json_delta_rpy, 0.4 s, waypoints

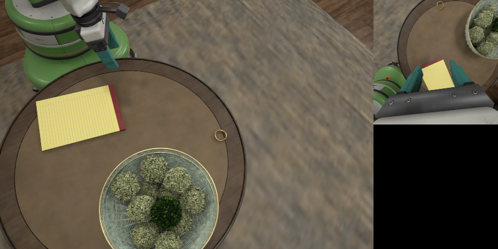R 628 -11 350, 21 18 -96, 86 -50 9, 68. Camera 1151 -182 980, -33 31 -89, 58 81 7

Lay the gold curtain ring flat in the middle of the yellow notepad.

{"arm": {"position": {"x": 112.3, "y": 101.8, "z": -20.3}, "rotation": {"roll": 8.8, "pitch": -4.2, "yaw": -10.6}}}
